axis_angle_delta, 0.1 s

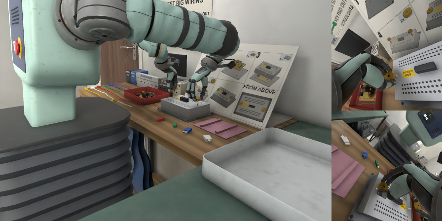R 479 -72 899, -1 1 -100, -98 20 1, 17, tips 13 24 105, 20 53 106, 5 53 105. L 471 78 903, -1 0 -100, -88 -48 1, 17, tips 13 -24 104, 19 -53 105, 5 -53 105. Base. Camera -141 -713 1144, 56 76 -32, 80 -60 -1

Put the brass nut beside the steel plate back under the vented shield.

right position: 0.2 -0.1 -0.5; rotation: -0.47 -0.61 0.64 1.0; gripper: 0.2; thumb: 0.1 1.6 -0.5; index: -0.2 -1.0 -0.3; middle: 0.0 -0.8 -0.3
left position: 0.8 -0.1 -0.7; rotation: 0.01 -0.09 1.00 5.7; gripper: 0.2; thumb: 0.2 -1.7 -0.5; index: -0.1 0.8 -0.3; middle: 0.0 0.7 -0.3
base: 0.0 0.0 0.0
